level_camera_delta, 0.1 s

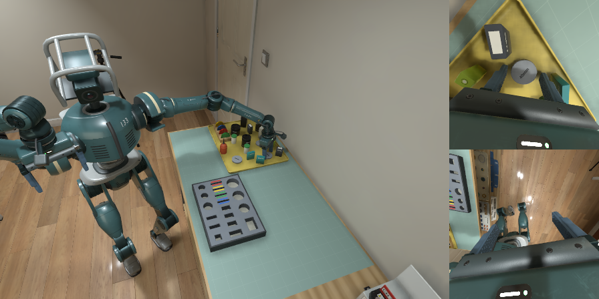R -438 530 477, 0 100 0, -73 0 -68, 110. L 267 958 1060, 11 99 -8, -56 0 -83, 67. Base. Camera 984, 2 66 75, 100 -2 0

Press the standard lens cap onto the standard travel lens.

R500500500 L500505500500500500500 B500500500
